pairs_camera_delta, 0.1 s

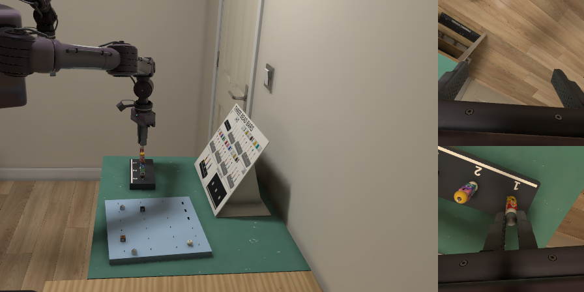R -291 -17 1778, -9 93 36, -58 -34 74, 14. L -679 -301 1859, -9 93 36, -61 -33 72, 110. Base. Camera 764, 8 -93 -36

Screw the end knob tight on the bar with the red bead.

R: position x=-1 y=+0 z=+0 rotation rx=+0.0 ry=+0.0 rz=+0.0 grip=+15 | L: position x=+0 y=+0 z=+0 rotation rx=+0.1 ry=+0.0 rz=+0.0 | base forward=+0 left=+0 turn_left=+0.0
